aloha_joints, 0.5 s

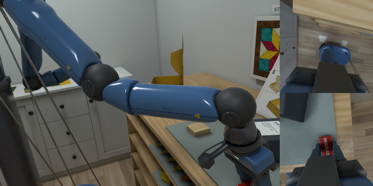R joints 49 40 52 14 -79 -51, 533 -649 26, 31 0 -95, 2 -100 0, 41. L joints 3 -19 127 1 -98 -2, 346 225 13, 17 0 -99, 0 -100 0, 0. Torso joints 700. Base. Camera 190 -954 419, 27 90 -33, 94 -32 -10
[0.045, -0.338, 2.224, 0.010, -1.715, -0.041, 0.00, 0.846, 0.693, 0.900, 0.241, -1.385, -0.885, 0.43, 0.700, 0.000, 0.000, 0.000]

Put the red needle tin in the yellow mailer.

[0.044, -0.338, 2.224, 0.010, -1.716, -0.040, 0.00, 0.846, 0.692, 1.043, 0.237, -1.524, -0.851, 0.21, 0.700, 0.000, 0.000, 0.000]
